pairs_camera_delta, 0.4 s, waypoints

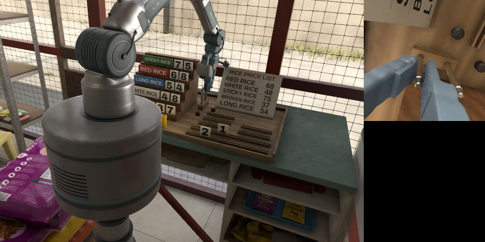R 123 -158 1413, -9 88 47, -40 40 -83, 11. Base. Camera 594, 5 -89 -45

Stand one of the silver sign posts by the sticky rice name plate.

position x=+6 y=-134 z=-68 rotation rx=+0.1 ry=+0.0 rz=-0.1 grip=-4 | base forward=+0 left=+0 turn_left=+0.0
